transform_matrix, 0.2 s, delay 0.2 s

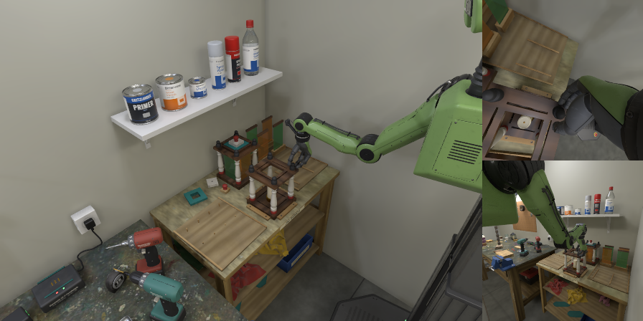R 593 -179 235, 25 51 -82, -35 -74 -57, 38, tips 15 20 124, 24 73 126, 7 72 125, -10 41 65. Base. Camera 141 854 1067, 48 -66 -58, -83 -56 -5
matrix: 0.902 -0.354 0.247 0.593 -0.431 -0.745 0.510 -0.179 0.004 -0.566 -0.824 0.235; gripper: 0.038; thumb: 0.015 0.020 0.124; index: 0.024 0.073 0.126; middle: 0.007 0.072 0.125; ring: -0.010 0.041 0.065
base: 0.000 0.000 0.000

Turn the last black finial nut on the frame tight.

matrix: 0.882 0.386 -0.269 0.597 0.470 -0.735 0.488 -0.179 -0.010 -0.558 -0.830 0.236; ring: -0.010 0.041 0.066
